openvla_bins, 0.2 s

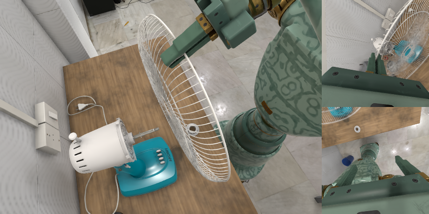R 201 -306 454, 7 46 89, -33 -83 46, 110. L 17 -78 290, -74 53 41, 53 8 85, 3. Camera 782, -7 -46 -89

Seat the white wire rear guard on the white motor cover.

128 128 128 128 128 128 255 133 136 119 113 130 142 1
